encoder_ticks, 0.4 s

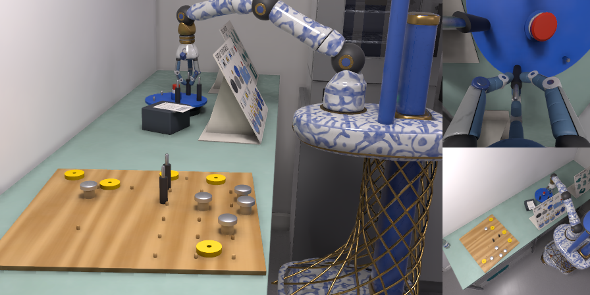R joints 12 55 -13 51 9 76 8, 640 -194 101, -3 -3 -100, 86 -50 -1, 13, tips 0 -14 146, 13 8 146, -13 7 147. Torso joints 583. Base. Camera 257 1869 530, 11 -94 -32, -99 -13 2
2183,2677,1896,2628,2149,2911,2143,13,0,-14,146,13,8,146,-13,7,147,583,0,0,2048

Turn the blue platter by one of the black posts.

2151,2588,1893,2797,2142,2833,2146,0,-1,-4,142,5,2,141,0,-2,140,583,0,0,2048
